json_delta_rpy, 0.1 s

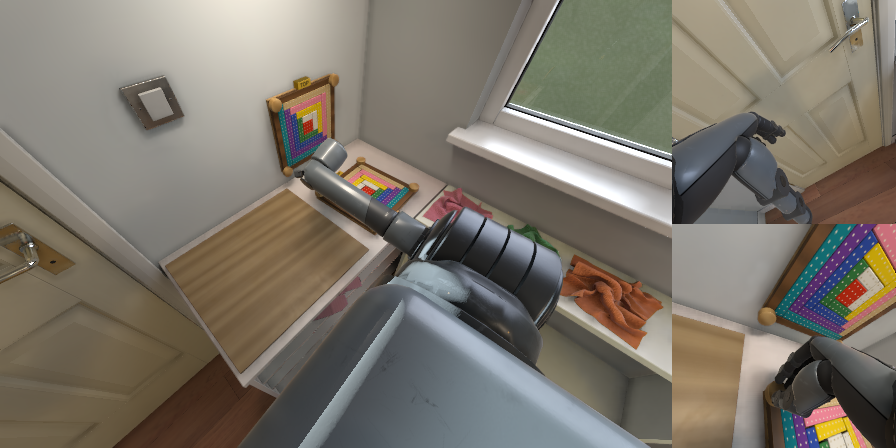R 552 -511 55, 0 0 -100, 83 -56 0, 10, tips 17 33 124, 25 60 125, 6 60 125, -13 40 66. L 495 471 236, 0 0 -100, -100 0 0, 96, tips 17 13 122, 29 -106 123, 6 -107 125, -18 -107 121. Base. Head -50 51. Camera 99 -59 639, 40 -49 -78, -77 -64 0

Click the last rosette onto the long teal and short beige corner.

{"right": {"position": {"x": 0.0, "y": -0.7, "z": -0.6}, "grip": 0.08}}
